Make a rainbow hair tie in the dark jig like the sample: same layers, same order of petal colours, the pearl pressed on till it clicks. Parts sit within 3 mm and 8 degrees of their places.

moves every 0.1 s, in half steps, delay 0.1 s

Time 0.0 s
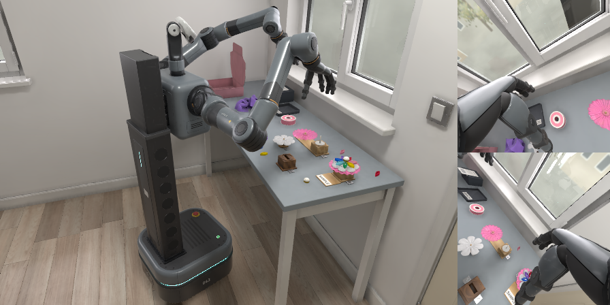C530 R578603548500600500581500559096t517487622i529606624m506607625r482607621e512617488 L569602651500600500419500442096t517513622i529394623m506393625r482393621e472576679

hold
Rm500498500
Rm500481499r501490501
Rm500456486r504458495
Ri500499500m500444464r505437468
Rm500458457r504448448
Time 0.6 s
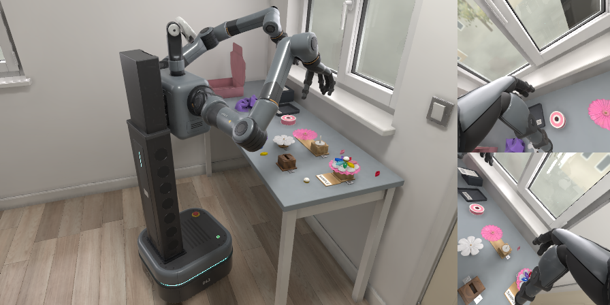C530 R578603548500600500581500559076t517487622i529605624m506554601r487552604e512617488 L569602651500600501419500442096t517513622i529394623m506393625r482393621e472576679

Rm500481468r501476454
Rr500496476
Rm500498493r500500492
Ri500499501m500500496
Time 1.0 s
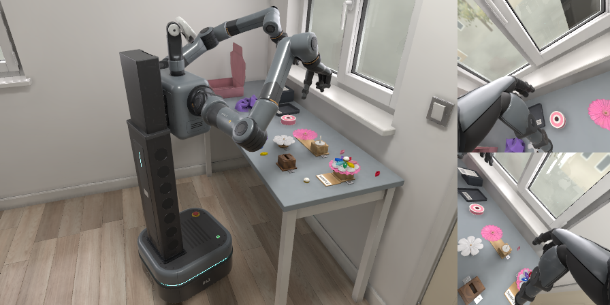C530 R578603548500600500581500559071t517487622i529605624m506544578r487540568e512617488 L569602651500600501419500442096t517513622i529394623m506393625r482393621e472576679

R503508507500494500500t500506502i499489502m500500497
R508520513500488500500t500511502i498484502
R516538525500478500500t500512501i499486500
R523556536500466500500t500512500i499490499
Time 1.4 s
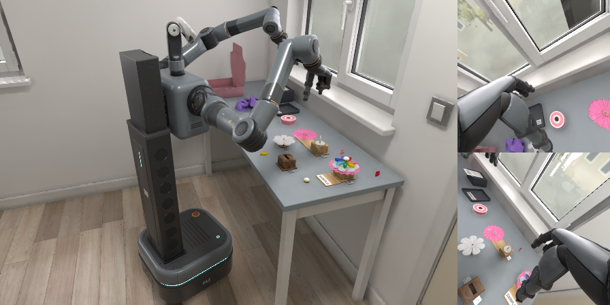C530 R580607551500600500575500566054t517497624i527590625m506544575r487540567e513617488 L569602651500600501419500442096t517513622i529394623m506393625r482393621e472576679

R529568545500458500500t500510500i499491500
R531574549500454500500t500512500i499488500
R532578552500452500500t500512500i499488500
R532578552502452500500t500511500i499488500e520472513
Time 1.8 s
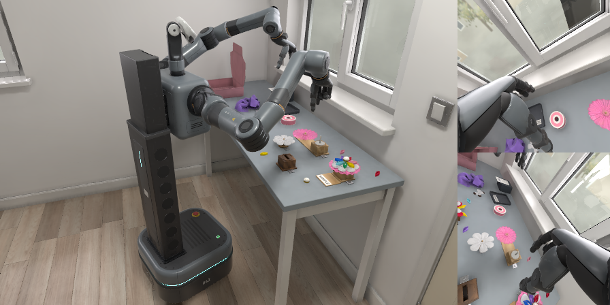C530 R587623561500600500549501587033t517511624i526577625m506544575r487540567e516616490 L569602651500600501419500442096t517513622i529394623m506393625r482393621e472576679

R532578554502452500500t500509500i499489500
R532580554500452500500t500507500i500495500
R528564543500460498500t500508500i500495500
R518540525502476498500t500502500i500498500
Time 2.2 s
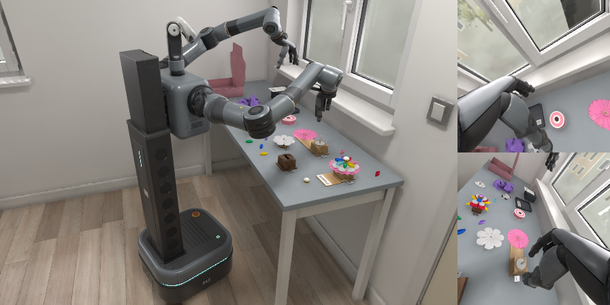C530 R594639572499600499518501598019t517520624i525568625m506544575r487540567e522605496 L569602651500600501419500442096t517513622i529394623m506393625r482393621e472575679

R510524516502484498500t501509498i499487497m500500498r500500498e513452522
R509520509500488498500t500502500i500499500m500500499r500500499e509450522
R512518504500490498500t500502500i500501500m500500501e515506510
R510520512502488500500t500510498i499493498m500500499r500500499e528568504 L500500502
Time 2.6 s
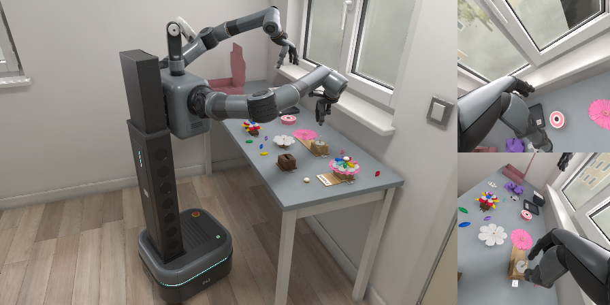C530 R596644575500600500507500600012t517525623i525563625m506544575r487540566e525599499 L569602651500600500419500442096t517513622i529394623m506393625r482393621e472576679

R509524522502486502500t499502500i500502500m500500501r500500501e533572511
R512532524500480500500e539568524
R519548531498470498500m500500501e548578544
R520560538500464500500i500503501
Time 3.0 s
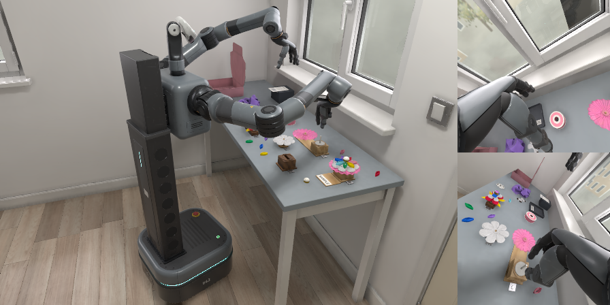C530 R599651579500600500492500600010t517528623i525564624m506544575r487540567e533616504 L569602651500600501419500442096t517513622i529394623m506393625r482393621e472575679

R519556533500468500500
R515544523500476500500
R506528511500484498500
R501516504500490498500
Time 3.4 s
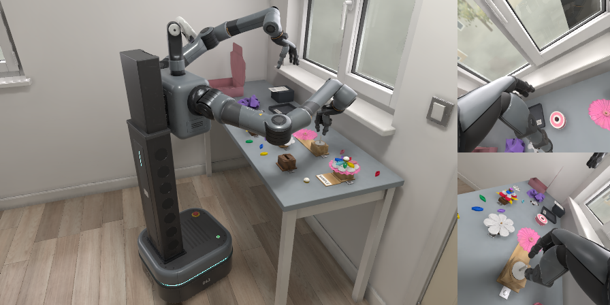C530 R602661585500600500472500596011t516527623i525565625m506544575r487540567e540625513 L569602651500600501419500442096t517513622i529394623m506393625r482393621e472575679

hold
hold
hold
hold
hold
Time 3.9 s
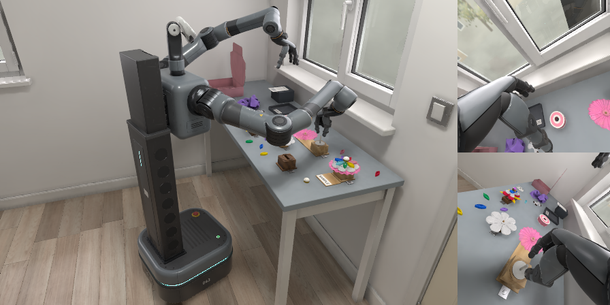C530 R602662585500600500471500596011t516527623i525565625m506544575r487540567e540626514 L569602651500600501419500442096t517513622i529394623m506393625r482393621e472575679

hold
R501508504
R503516507
R501522504
R502526502500502500500
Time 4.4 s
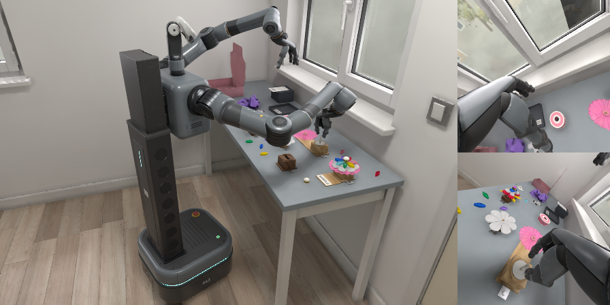C530 R603665586500600500471500596011t516527623i525565625m506544575r487540567e540627514 L569602651500600500419500442096t517513622i529394623m506393625r482393621e472575679

R500526500
R500520500
R500512500
hold
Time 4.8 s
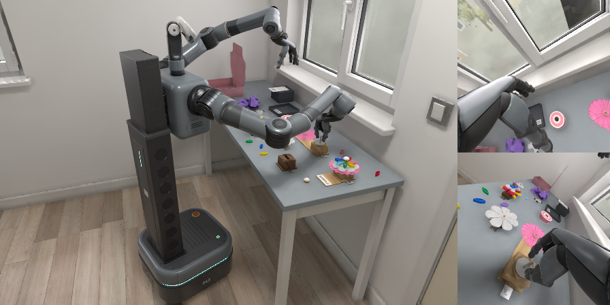C530 R603669586500600500472500596011t516527623i525565625m506544575r487540567e540629515 L569602651500600501419500442096t517513622i529394623m506393625r482393621e472575679

hold
R498500500
hold
R500500500
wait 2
Rt500503500i499497500
R500500500500498500500t500505500i499494500
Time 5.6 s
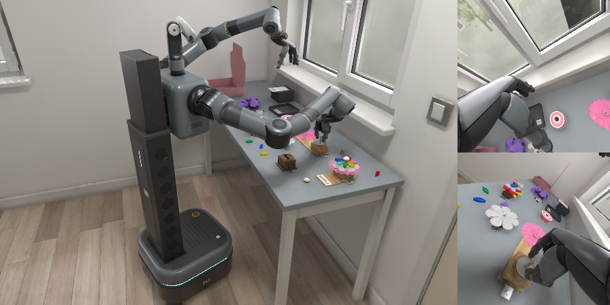C530 R603669586500600500472500596010t516528623i525565625m506544575r487540567e540629514 L569602651500600501419500442096t517513622i529394623m506393625r482393621e472575679

hold
Rt500504500i499494500
Rt500504500i499494500
Rt500504500i499494500
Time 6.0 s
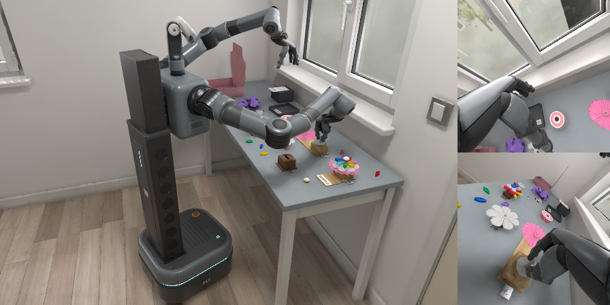C530 R603669586500600500471500596000t517534623i524556625m506544575r487540567e540629515 L569602651500600501419500442096t517513622i529394623m506393625r482393621e472575679

Rt500504500i499493499
Rt500504500
Rt501502499
Rt501506498i499493497m500500497r500500497
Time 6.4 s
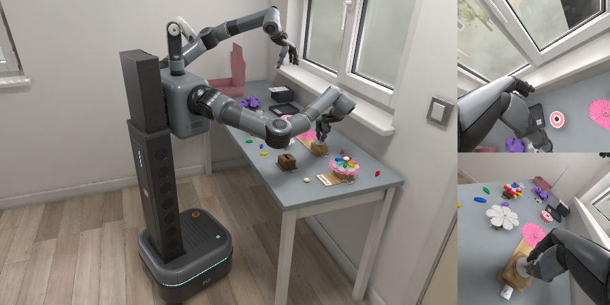C530 R603669586500600500471500596000t516535624i524554625m506544575r487540567e540629515 L569602651500600501419500442096t517513622i529394623m506393625r482393621e472575679

R500496500
R500478500t501508498i499493497m500500497r500500497
R498456498m500500497r500500497
R483440489m500500497r500500497
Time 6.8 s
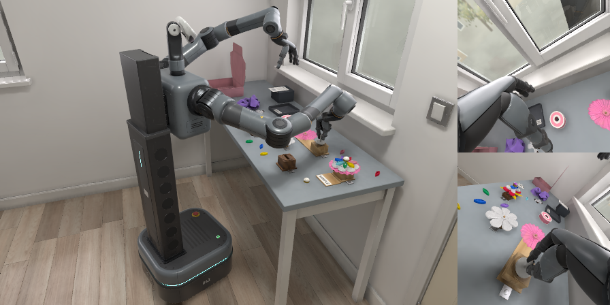C530 R603665586500600500471500596000t516536623i524553625m506544571r487540563e540627515 L569602651500600501419500442096t517513622i529394623m506393625r482393621e472575679

R467436479t502507498m500500497r500500497e481460465
R451456464e464452446
R438480454m500500497r500501498e449436435
R433496451
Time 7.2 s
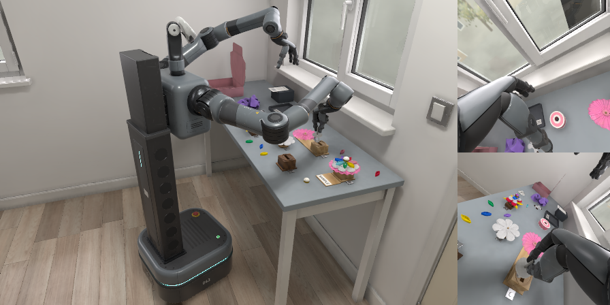C530 R591655577501600500471500596000t516536623i524553625m506544567r487541560e533617504 L569602651500600500419500442096t517513622i529394623m506393625r482393621e472575679

R435498460e443454449
R439500464m500501498r500501498e452506458
R443500463e450552458
R440500454e445566461
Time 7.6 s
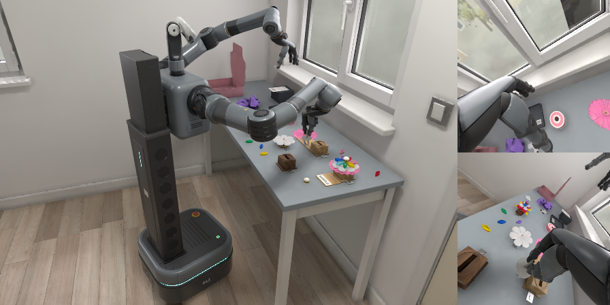C530 R578655569501600501471500596000t516536623i524553625m506545565r487542558e521616494 L569602651500600500419500442096t517513622i529394623m506393625r482393621e472576679

R429500446
R422502443
R431502449
R447504461498500502500
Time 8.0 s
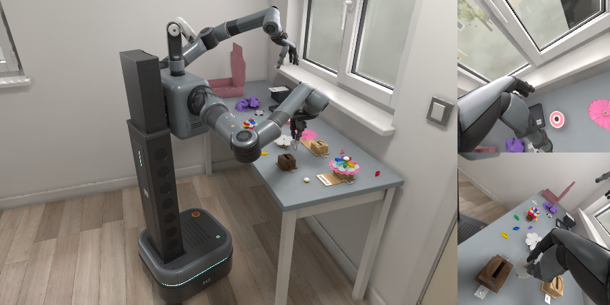C530 R565656559501600501471500596000t516536623i524553625m506545565r487542558e506629486 L569602651500600500419500442096t517513622i529394623m506393625r482393621e472576679

R466508474
R482508485
R493504493
hold
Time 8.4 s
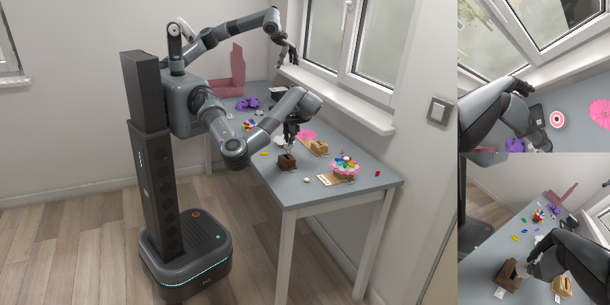C530 R560657555500600500471500596000t516536623i524553625m506545565r487542558e500633485 L569602651500600500419500442096t517513622i529394623m506393625r482393621e472576679

hold
hold
R499502504
R497506508
R497512506
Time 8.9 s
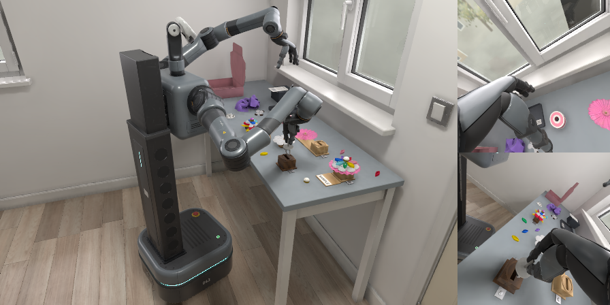C530 R559658556500600500471500596000t516536623i524553625m506545565r487542558e501633485 L569602651500600501419500442096t517513622i529394623m506393625r482393621e472576679

R500516502e494498497
R500526500e492498497
R500534500
R500534500
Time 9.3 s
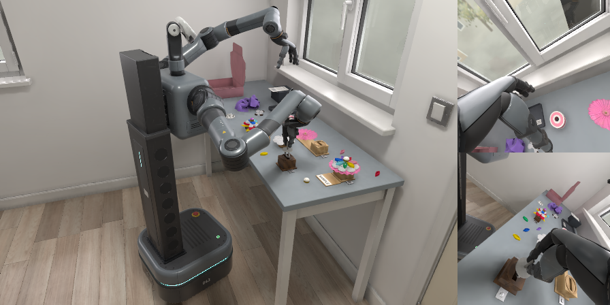C530 R559664556500600500471500596000t516536623i524553625m506545565r487542558e499633484 L569602651500600501419500442096t517513622i529394623m506393625r482393621e472575679

R498532500
R498522500
R500512500
R500504500t503507498
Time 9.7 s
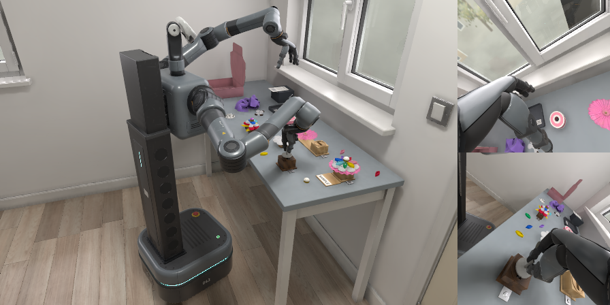C530 R559668556500600500471500596000t516536623i524553625m506545565r487542558e498634484 L569602651500600501419500442096t517513622i529394623m506393625r482393621e472575679

hold
hold
hold
hold
R500500500
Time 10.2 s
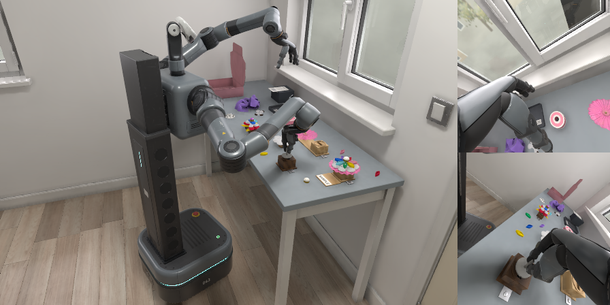C530 R559668556500600500471500596000t516536623i524553625m506545565r487542558e498634484 L569602651500600501419500442096t517513622i529394623m506393625r482393621e472575679

R502502498
hold
R502502498
R500504500
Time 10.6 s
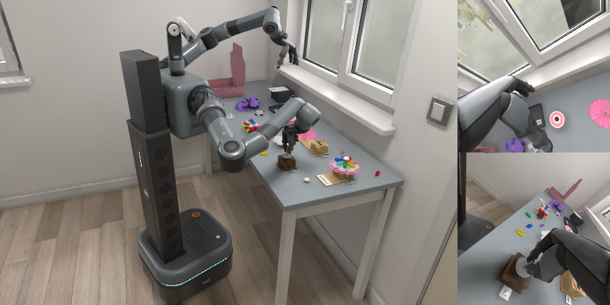C530 R560669556500600500471500596000t517536623i524553625m506545565r487542558e498634485 L569602651500600501419500442096t517513622i529394623m506393625r482393621e472575679

R500506500
R500506500
R500506500
R500506500
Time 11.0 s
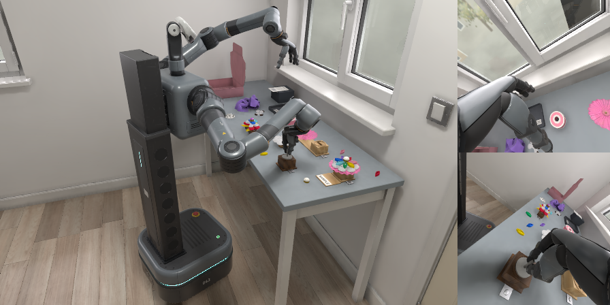C530 R560670556500600500471500596000t517536623i524553625m506545565r487542558e498635485 L569602651500600501419500442096t517513622i529394623m506393625r482393621e472575679

hold
R500500500
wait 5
Rt502506498i500494498
Rt501502499i500497499
Rt500499500i500501500
Rt500499500i500501500
Rt500498500i500502500
Rt500498500i500502500
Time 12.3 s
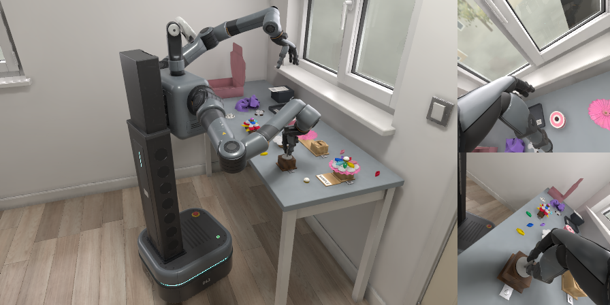C530 R560670556500600500471500596000t516534623i524555625m506545565r487542558e498635485 L569602651500600501419500442096t517513622i529394623m506393625r482393621e472575679

Rt500495500i500505500m500500501
Ri501507500m500499505r500499504
Rt501498500m500500506r500498506
Rm500500506r500498506
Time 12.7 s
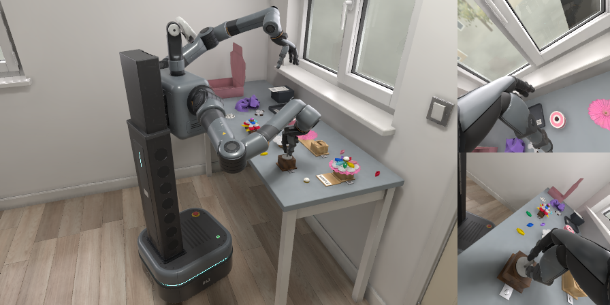C530 R560670556500600500471500596006t516530623i525560625m506544568r487541560e498635485 L569602651500600501419500442096t517513622i529394623m506393625r482393621e472575679

Rm500500505r500500505
R498492500
R498484500m500499502r500500502
R500476502
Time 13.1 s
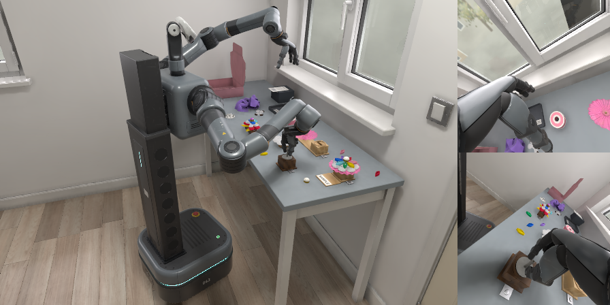C530 R560669556500600500471500596007t517530623i525562625m506544574r487541566e498635485 L569602651500600501419500442096t517513622i529394623m506393625r482393621e472575679

R502468502m500500501r500500501
R507464509
R513466522
R525472550
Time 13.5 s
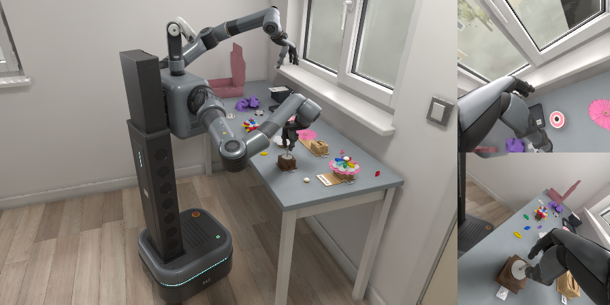C530 R561662557500600500471500596006t517530623i525562625m506544575r487540567e502633485 L569602651500600501419500442096t517513622i529394623m506393625r482393621e472575679

R539478577e573452524
R552486597e586434534
R556494606e592424549
R552498597e581430553
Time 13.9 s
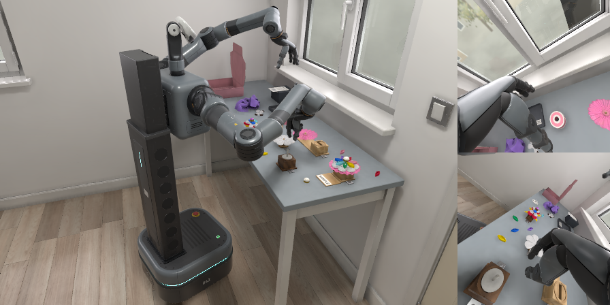C530 R571658578499600499470501596006t517530623i525562625m506544575r487540567e520619493 L569602651500600501419500442096t517513622i529394623m506393625r482393621e472575679

R544498580e565464551
R540500571e557522549 Le500502500
R546504582e563564566
R553508599
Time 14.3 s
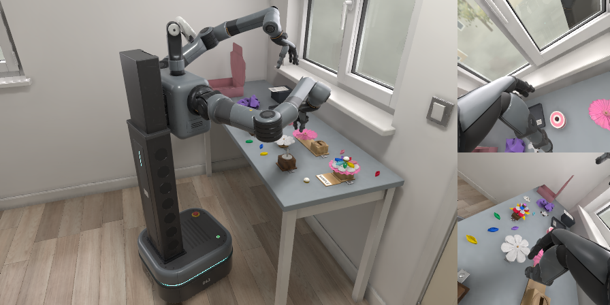C530 R579658592500600499471501596006t517530623i525562625m506544575r487540567e534621505 L569602651500600501419500442096t517513622i529394623m506393625r482393621e472575679

R552518605502500498500
R547532598
R535542574
R523550546
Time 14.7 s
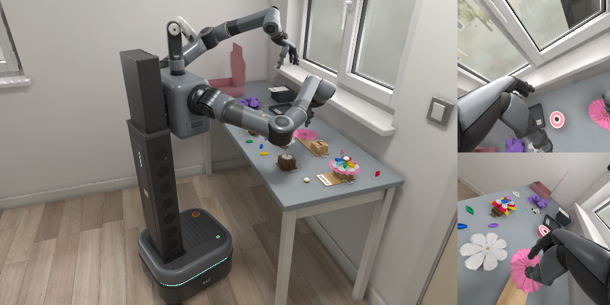C530 R590663613499600500471500596006t517530623i525562625m506544575r487540567e545631525 L569602651500600501419500442096t517513622i529394623m506393625r482393621e472575679

R512546524
R505536509
R500520502
hold
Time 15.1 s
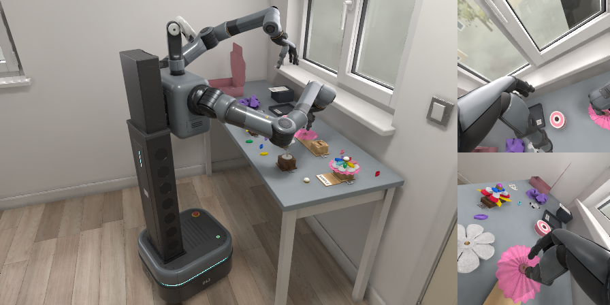C530 R592671617500600500471500596006t517530623i525562625m506544575r487540567e546635528 L569602651500600501419500442096t517513622i529394623m506393625r482393621e472575679

hold
hold
Rt500499500i500502500
Rt499489502i501515501m500502507r500500502
Rt498466501i504539497m500516527r500504520
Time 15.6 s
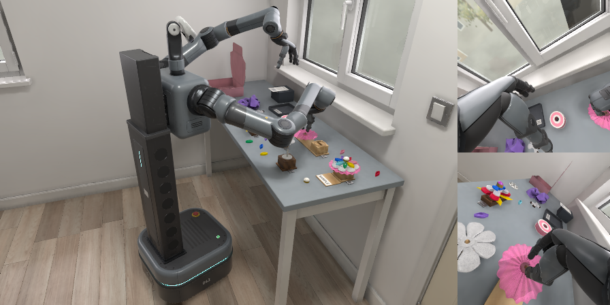C530 R592672617500600500471500596008t517530623i525564625m506544575r487540567e545635528 L569602651500600500419500442096t517513622i529394623m506393625r482393621e472575679

Rt499448493i505551490m500554539r498534545
Rt501448485i505550482m500576527r494571541
Rt501464483m500571505r493585515
Rt501482488i502516489
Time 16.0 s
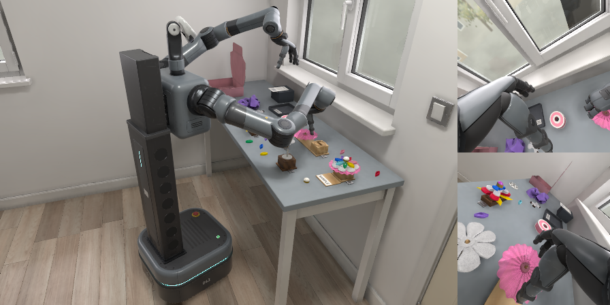C530 R592672617500600500471500596096t516475616i531620614m506605616r484587616e545635528 L569602651500600501419500442096t517513622i529394623m506393625r482393621e472575679

Rm500516493
Rt500497496m500504497r499508495
hold
Rr500501499
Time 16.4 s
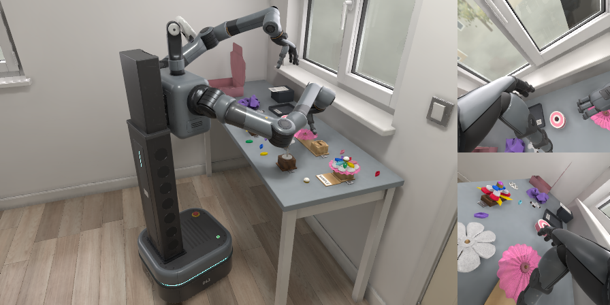C530 R592672617500600500471500596096t517464606i532630606m506631607r479631604e545635528 L569602651500600501419500442096t517513622i529394623m506393625r482393621e472575679

Rt500501500m500499500r500499501
R502506500m500500501r500496504
R502516502t500503502i500498501m500499500
R502526502i500497502m500498502r500498502
R502534500i500499500m500499500r500499501
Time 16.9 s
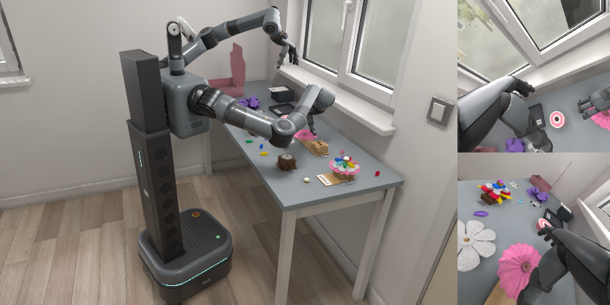C530 R593675618500600500471500596096t517466608i532628607m506630608r480627608e545636528 L569602651500600501419500442096t517513622i529394623m506393625r482393621e472575679

R500534500t500504503i500499501m500499501
R498530500t500500501
R500520500t500502502r500499500
R500510500t500499499i500499501m500498502
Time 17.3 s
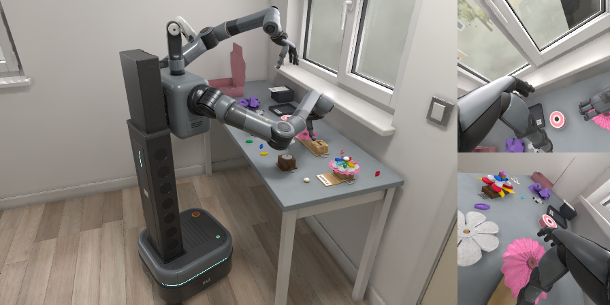C530 R593681618500600500471500596096t517468610i532627608m506629609r480627608e545639529 L569602651500600501419500442096t517513622i529394623m506393625r482393621e472575679

R500504500t500501500i500501500m500500501
Rt500499499i500498502m500498502
hold
hold
